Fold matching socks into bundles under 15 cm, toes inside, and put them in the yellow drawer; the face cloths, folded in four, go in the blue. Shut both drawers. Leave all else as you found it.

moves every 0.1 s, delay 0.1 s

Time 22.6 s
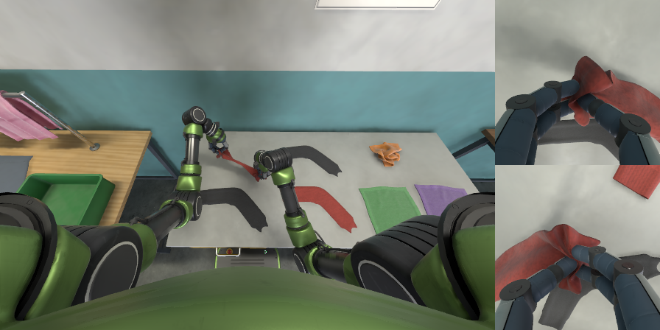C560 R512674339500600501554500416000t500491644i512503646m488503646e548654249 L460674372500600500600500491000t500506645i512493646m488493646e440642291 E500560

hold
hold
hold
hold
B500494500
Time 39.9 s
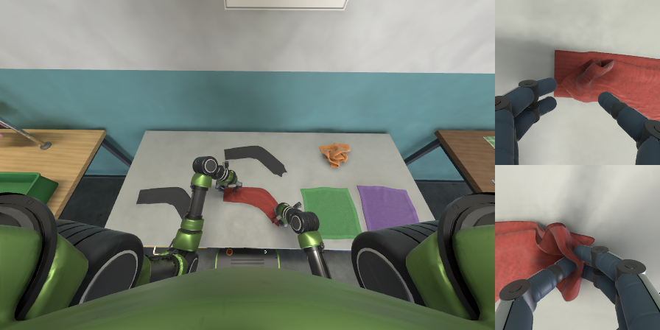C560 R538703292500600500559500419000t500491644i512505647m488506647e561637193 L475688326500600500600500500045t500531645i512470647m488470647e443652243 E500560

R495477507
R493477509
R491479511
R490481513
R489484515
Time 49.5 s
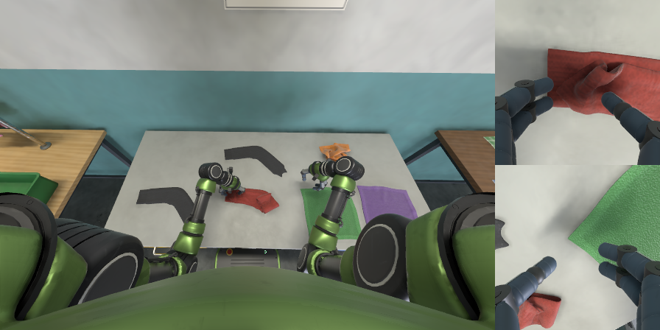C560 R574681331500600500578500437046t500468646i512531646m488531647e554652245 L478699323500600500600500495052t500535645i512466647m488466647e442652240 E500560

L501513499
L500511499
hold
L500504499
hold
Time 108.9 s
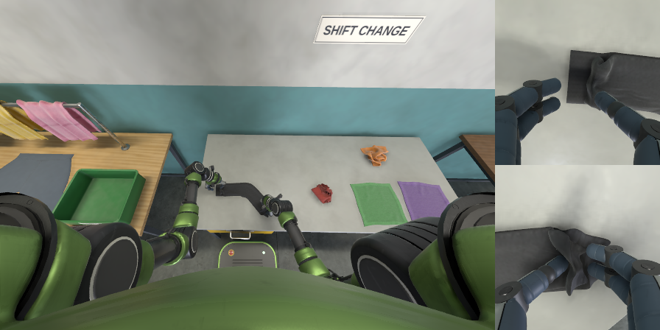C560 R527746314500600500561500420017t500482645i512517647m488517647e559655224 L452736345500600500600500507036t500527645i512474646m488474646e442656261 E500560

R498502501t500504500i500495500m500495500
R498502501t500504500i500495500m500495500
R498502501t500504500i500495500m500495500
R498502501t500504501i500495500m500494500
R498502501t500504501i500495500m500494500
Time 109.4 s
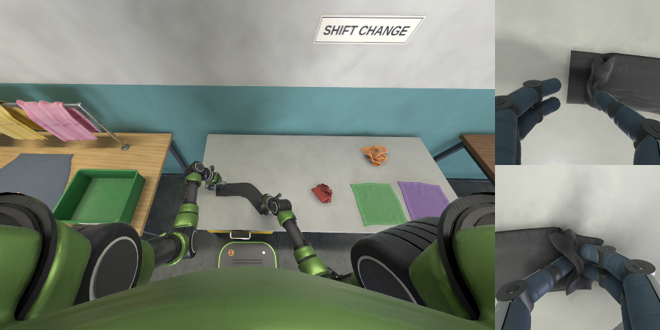C560 R527746315500600500560500420006t500488645i512511647m488511647e559655225 L452736345500600500600500507036t500527645i512474646m488474646e442656261 E500560

R498502501t500504501i500494500m500494500
R499502501t500505500i500494499m500493499
Rt500501500i500494499m500492499
Ri500493499m500496499
Rt500499499i500493499
Rt500508497i500494497m500491496
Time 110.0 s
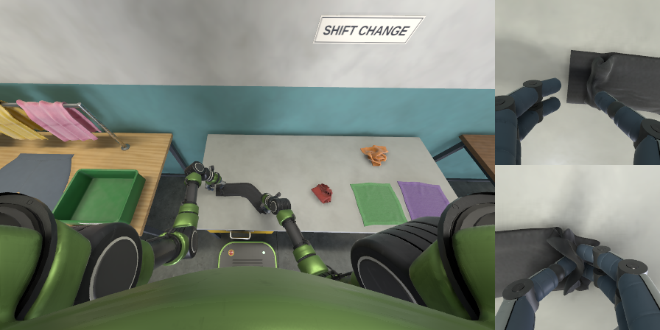C560 R526746316500600500561500420000t500490646i512507648m488507648e559656226 L452736345500600500600500507036t500527645i512474646m488474646e442656261 E500560

Rt500520490i500485492m500482491
Rt500531481i500476485m500473485
Rt500533478i500474484m500471483
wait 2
R500497498
R500493499
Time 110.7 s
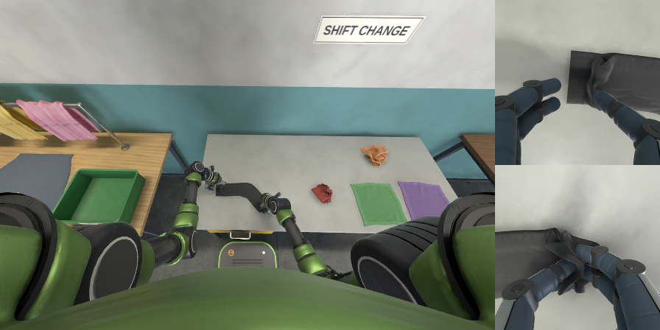C560 R526746316500600500561500420000t500492645i512505647m488505647e559656226 L452736345500600500600500507036t500527645i512474646m488474646e442656261 E500560

R499487501
R497482504m500473484
R496479505
R494478507
R493479508
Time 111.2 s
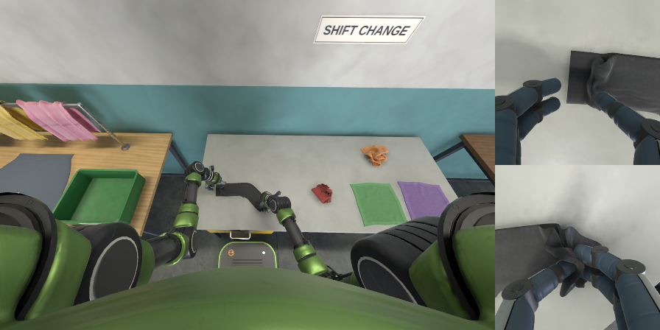C560 R525741317500600500561500420000t500492645i512505647m488504647e559655225 L452736345500600500600500507036t500527645i512474646m488474646e442656261 E500560

R491480511
R490482512
R490484513
R489486514
R489488515
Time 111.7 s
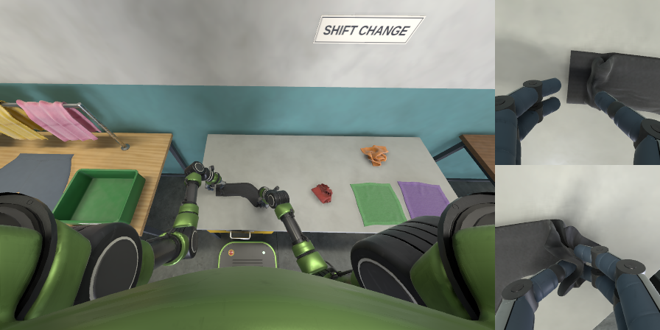C560 R522734321500600500561500420000t500492645i512505647m488504647e559656228 L452736345500600500600500507036t500527645i512474646m488474646e442656261 E500560

R488490515
R488492515
R489494513
R491495511
R494497507
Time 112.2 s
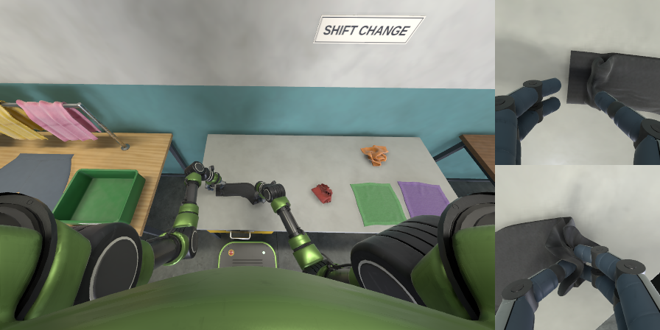C560 R518731327500600500561500420000t500492645i512505647m488504647e558657233 L452736345500600500600500507036t500527645i512474646m488474646e442656261 E500560

hold
hold
hold
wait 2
R498500502
R495501506
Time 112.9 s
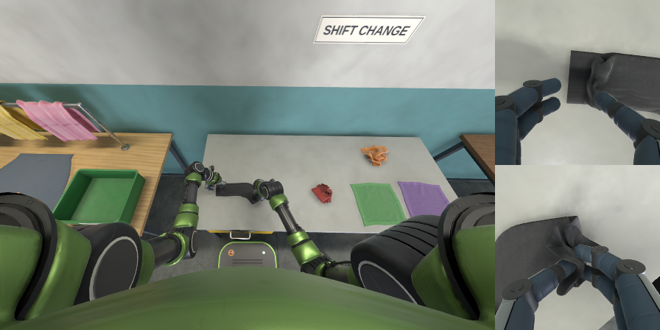C560 R516730329500600500561500420000t500492645i512505647m488504647e557657235 L452736345500600500600500507036t500527645i512474646m488474646e442656261 E500560

R491502510
R489504514
R488506515
R489507515
R489509514
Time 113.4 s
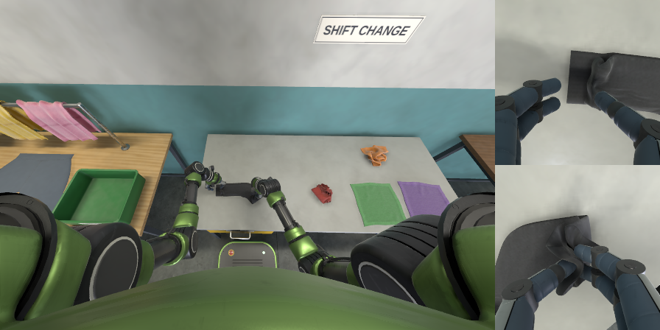C560 R513731333500600500561500420000t500492645i512505647m488504647e555657240 L452736345500600500600500507036t500527645i512474646m488474646e442656261 E500560

R490511513
R490513512
R491515511
R493516509
R494516507
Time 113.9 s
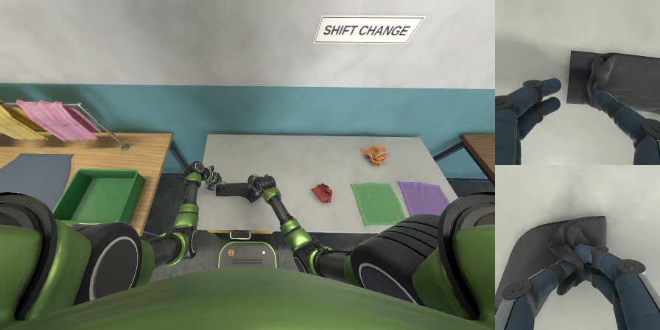C560 R509736338500600500561500420000t500492645i512505647m488504647e552657247 L452736344500600500600500507036t500527645i512474646m488474646e442656261 E500560

R496515505
R497512503
R499508501
R499504500
hold
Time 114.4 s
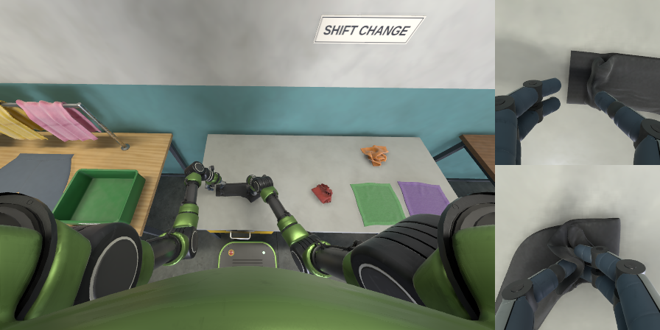C560 R507741340500600500561500420000t500492645i512505647m488504647e550657251 L452736344500600500600500507036t500527645i512474646m488474646e442656260 E500560

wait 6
Rt500529481i500477486m500476485
Rt500513492i500492494m500492494
Rt500491499i500512499m500512499
Rt500482501i500520500m500520500
Rt500479502i500521501m500522501
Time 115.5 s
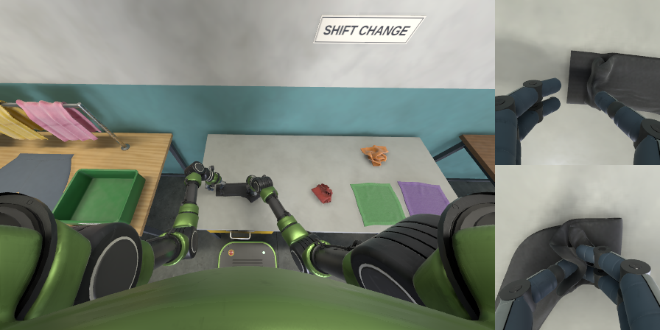C560 R507742340500600500561500420001t500490643i512509645m488508645e550657251 L452736344500600500600500507036t500527645i512474646m488474646e442656260 E500560

Rt500485502i500515501m500515501
Rt500495501i500505500m500506500
hold
Ri500499500m500499500
R501499499
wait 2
R501500498
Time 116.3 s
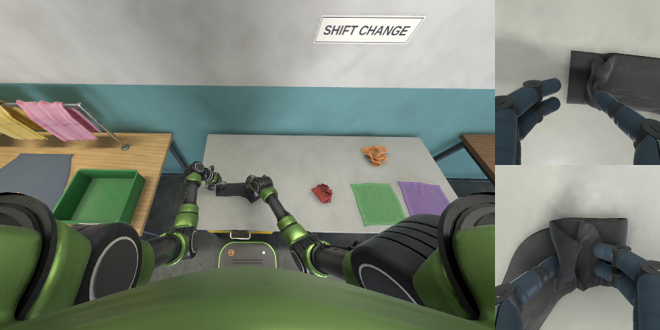C560 R507742340500600500561500420035t500474646i512525646m488525647e550657251 L452736344500600500600500507036t500527645i512474646m488474646e442656260 E500560

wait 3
R501499499
hold
R501498498
R501496498
R501492498
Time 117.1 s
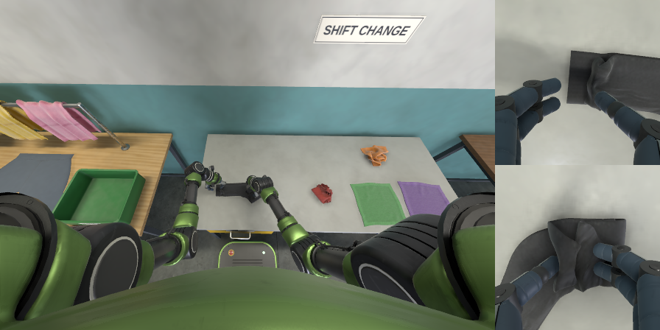C560 R508741340500600500561500420034t500474646i512525646m488525647e551657251 L452736344500600500600500507036t500527645i512474646m488474646e442656260 E500560

R502488497
R504485495
R506483492
R507482489
R509482487
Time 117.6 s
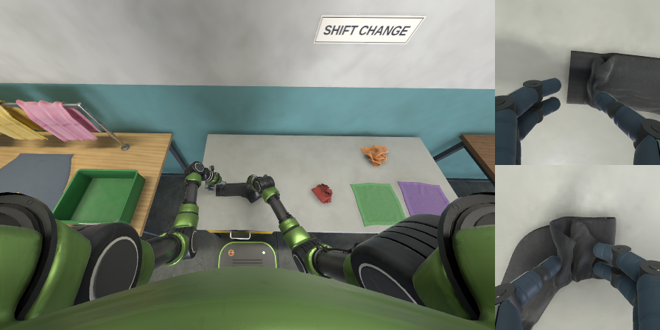C560 R509737338500600500561500420034t500474646i512525646m488525647e552657248 L452736344500600500600500507036t500527645i512474646m488474646e442656260 E500560

R510483487
R510486487
R508489489
hold
R503496496
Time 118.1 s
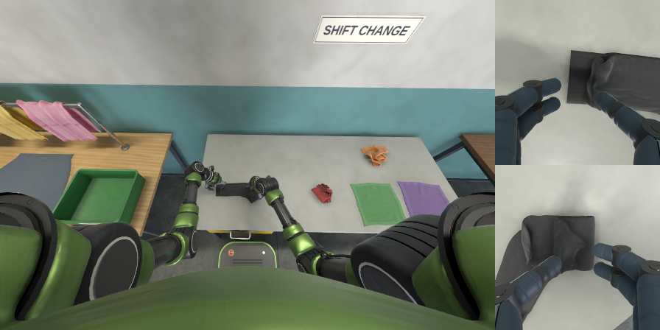C560 R512731334500600500561500420034t500474646i512525646m488525647e554657242 L452736344500600500600500507036t500527645i512474646m488474646e442656261 E500560

hold
hold
hold
R501503498501501501500
R501507497502501502500
R502512496504502503500
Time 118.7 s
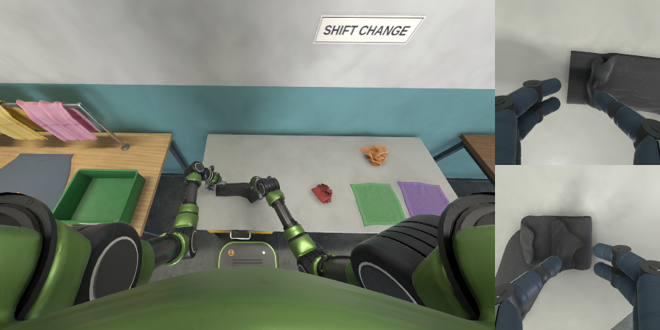C560 R513731333500600500560500420034t500474646i512525646m488525647e555657241 L452736344500600500600500507036t500527645i512474646m488474646e442656261 E500560

R502515496505502503500
R502517496506502504500
R502518497506502504500
R502518498
R502519498503501502500
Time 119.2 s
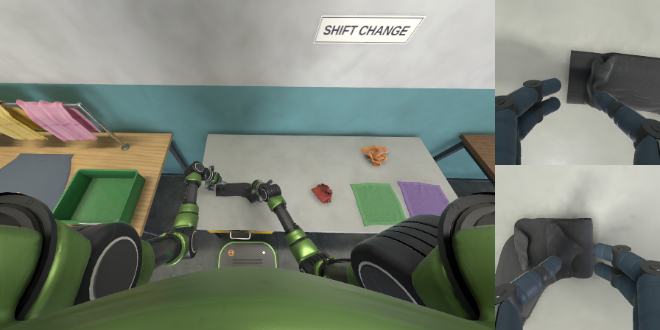C560 R513738332495600507558509419034t500474646i512525646m488525647e556657238 L452736344500600500600500507036t500527645i512474646m488474646e442656261 E500560

R501518499
R500517499
R500514499
R500511499
R500507499
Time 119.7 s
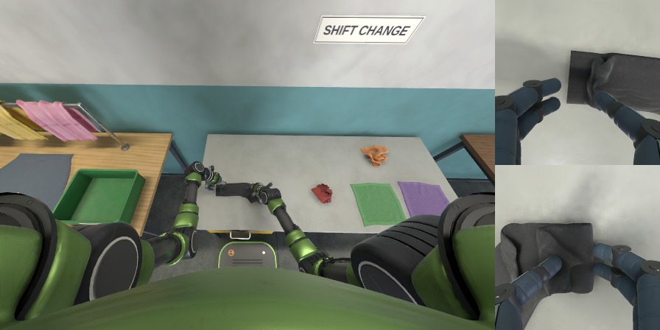C560 R513744332494599509557510419034t500474646i512525646m488525647e556657239 L452736345500600500600500507036t500527645i512474646m488474646e442656261 E500560

hold
hold
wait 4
Rt500501500m500499500
R500501500t500505500i500495500m500495500
R499502501
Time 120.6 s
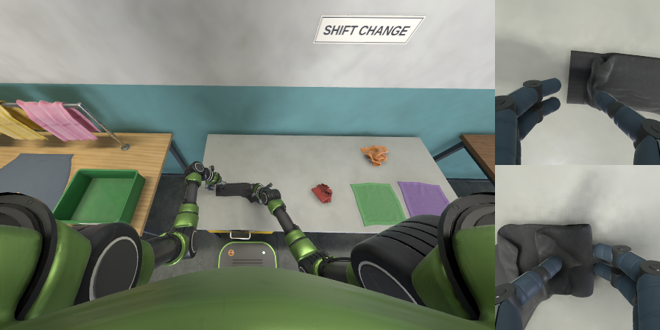C560 R513745333494599509557511419033t500475646i512525646m488524647e555657239 L452736345500600500600500507036t500527645i512474646m488474646e442656261 E500560

R498502501t500505500m500495500
R498503501t500505500i500495500m500495500
R498502501t500505500i500495500m500495500
R498502501t500505500i500495500m500495500
R499502501t500505500i500495500m500495500
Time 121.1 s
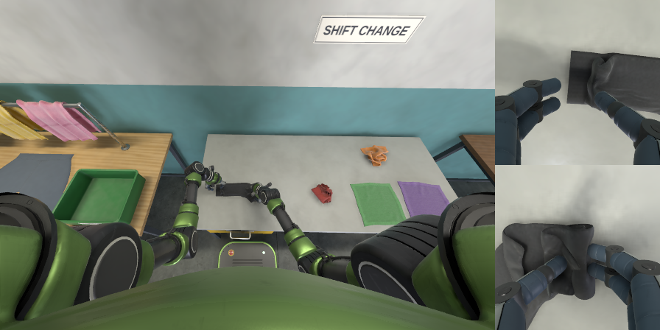C560 R512745334494599509557511419019t500481645i512517647m488517647e555657241 L452736345500600500600500507036t500527645i512474646m488474646e442656261 E500560

R499503501t500505500i500495500m500495500
R499503501t500505500i500495500m500495500
R499503500t500505500i500495500m500495500
R499503500t500499500i500495500m500494500
R498503501i500494499m500494499
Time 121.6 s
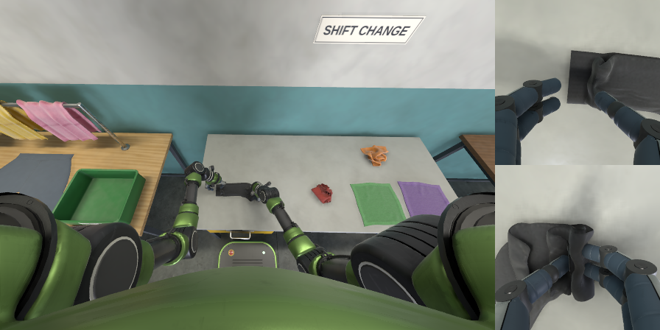C560 R512745335494599509557511419010t500486645i512513647m488512647e555657242 L452736345500600500600500507036t500527645i512474646m488474646e442656261 E500560

R498503501i500493499m500493499
R498502502m500493499
Ri500494500
Ri500494499m500494499
Rt500499500i500493499m500493499
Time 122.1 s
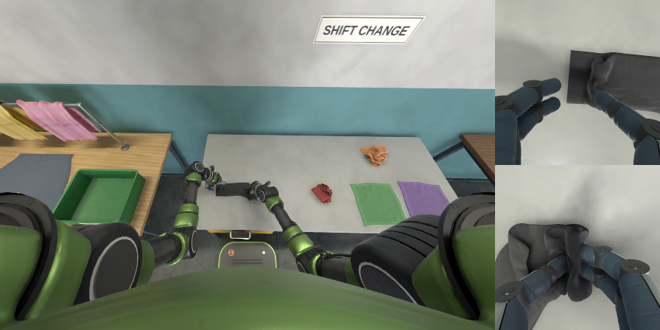C560 R511745336494599509557511419007t500483645i512508648m488507647e554657243 L452736345500600500600500507036t500527645i512474646m488474646e442656261 E500560

Ri500492499
Rt500512496i500489495m500489495
Rt500525489i500480489m500481489
Rt500534481i500474483m500474483
hold
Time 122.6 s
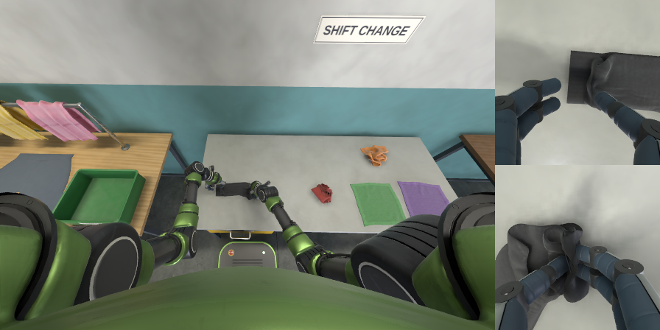C560 R511745336494599509557511419003t500484644i512504647m488503647e554657243 L452736345500600500600500507036t500527645i512474646m488474646e442656261 E500560

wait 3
R500498499499499500500
R499493499499498499500
R497487501498496499500
R495483502498495498500
R494481503497492498500
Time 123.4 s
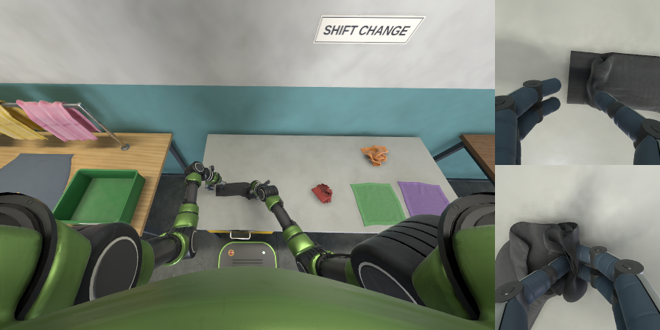C560 R510743336494600508560509420002t500485644i512504647m488503647e554657243 L452736345500600500600500507036t500527645i512474646m488474646e442656261 E500560

R493482503497490497500
R492483504496488496500
R491484505496486496500
R490485506496485496500
R490487506496484496500
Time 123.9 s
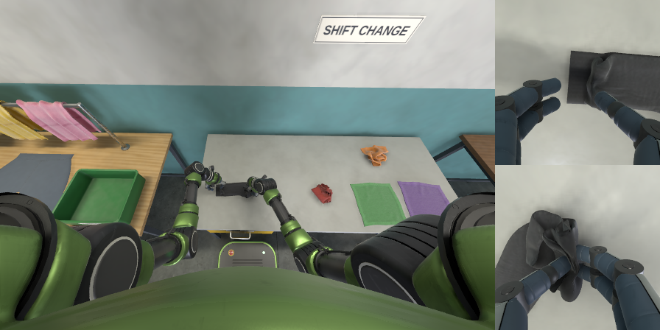C560 R508737338498600503571503429002t500485644i512504647m488503647e553657246 L452736345500600500600500507036t500527645i512474646m488474646e442656261 E500560

R489490506496484495500t500530483
R489492506496484495500
R488495506496484495500
R488497505496484495500
R487498506497484495500
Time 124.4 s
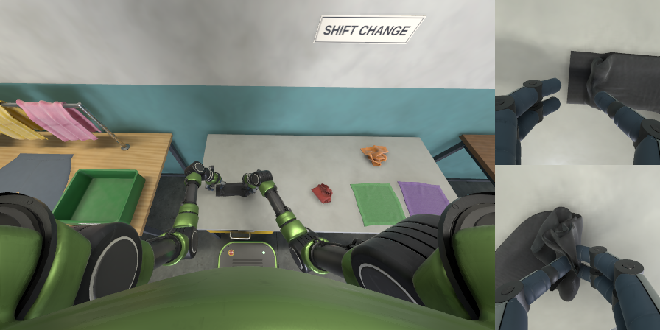C560 R503734340505600497585494447001t500485643i512504647m488503647e549656255 L452736344500600500600500507036t500527645i512474646m488474646e442656260 E500560

R487499505497484494500
R487499505497484494500
R487499505497483494500
R487499505498483494500
R487499505498484494500
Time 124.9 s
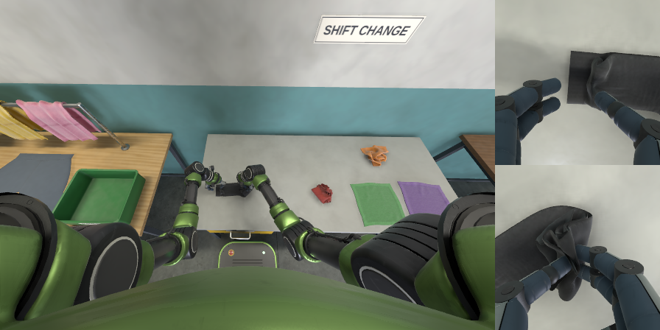C560 R498734342514599495593485467000t500486643i512504647m488503647e544654264 L452736344500600500600500507036t500527645i512474646m488474646e442656260 E500560

R487500505498484494500
R487502504499484494500
R487505503499484495500
R487508503499484495500
R488511502499484495500
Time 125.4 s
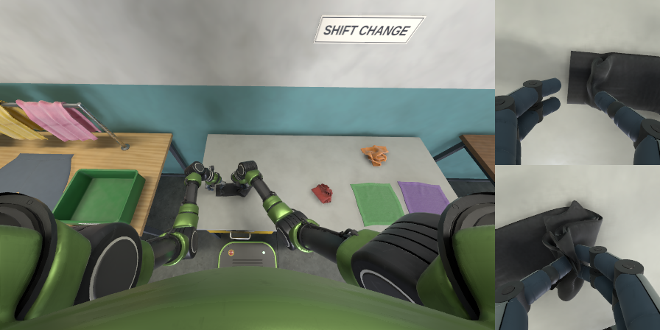C560 R493735344523597497597477488000t500486643i512504647m488503647e538652271 L452736344500600500600500507036t500527645i512474646m488474646e442656260 E500560

R489512503500485495500
R491511502500487495500
R492510501500490496500
R495506500500493497500
hold
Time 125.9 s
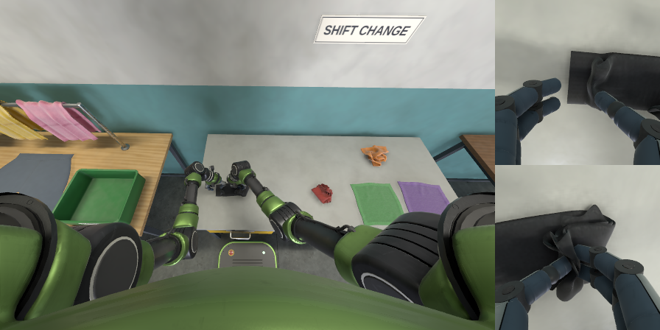C560 R487738346529596501596471503000t500486643i512504647m488503647e529647277 L449735345500600500600500506036t500527645i512474646m488474646e438654261 E500560

hold
hold
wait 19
R500500501
R499500503
R498500505
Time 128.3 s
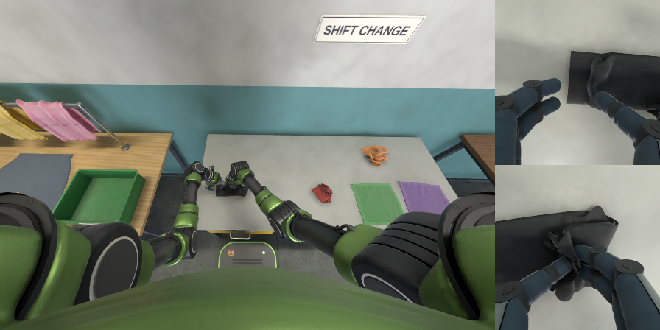C560 R490739346530595501595470505000t500487643i512504647m488503647e532648278 L452736344500600500600500507036t500527645i512474646m488474646e442656260 E500560

R497499506
hold
hold
hold
hold
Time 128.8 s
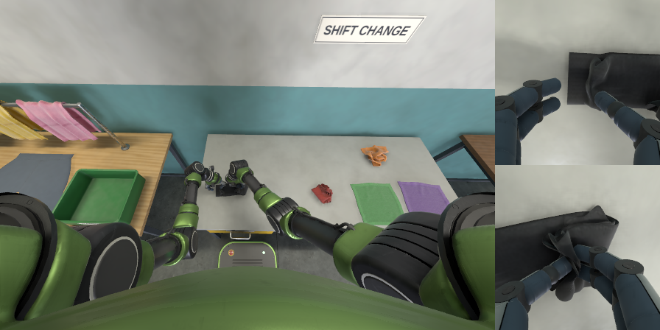C560 R486738348530595501595470504000t500487643i512504647m488503647e527645280 L449735345500600500600500506036t500527645i512474646m488474646e438654261 E500560

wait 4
R498500499t500526486i500478486m500478486
R497500499t500513494i500493494m500494494
R495500499t500495501i500514499m500514499
R495500499t500486503i500522500m500522500
R495500499t500483503i500522500m500523500
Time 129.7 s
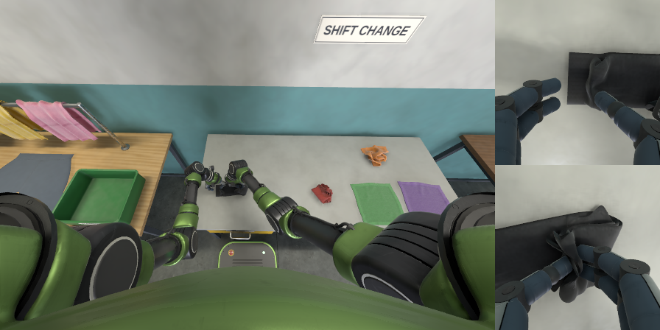C560 R487740348530595502595470505012t500483644i512513646m488513646e530646281 L452736344500600500600500507036t500527645i512474646m488474646e442656260 E500560

R495500498
R495500498t500495500i500506500m500506500
R495500498t500500501i500501500
R495500498t500501500i500499500
R494500498t500501500
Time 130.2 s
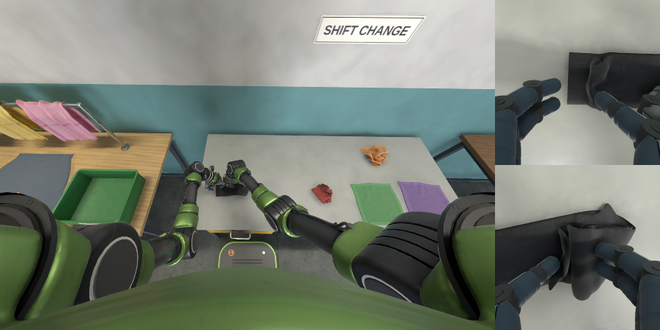C560 R482738348530595501595470504038t500472646i512527646m488527646e525644281 L449735345500600500600500506036t500527645i512474646m488474646e438654261 E500560

R494500499
R494499499500500501500
R496492499500500502500
R499483500500500504500
R503474500500500506500 Lt500503500
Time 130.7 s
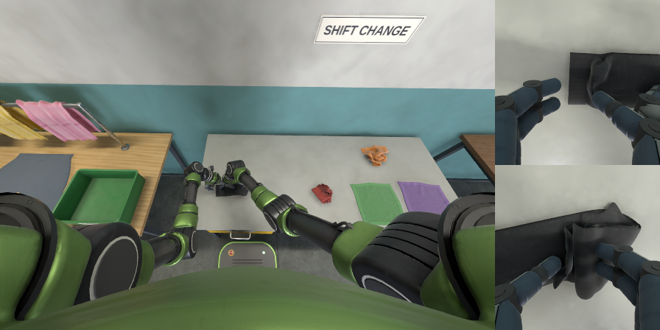C560 R481738347528596501596472504036t500474645i512527646m488527646e524643282 L449734345501600500600499506034t500525645i512474646m488474646e438654261 E500560

R508468501500500508500 Lt500504500
R515468500500501508500
R521470499500502509500
R529475498500503509500
R534479497500504509500 Lt500499500
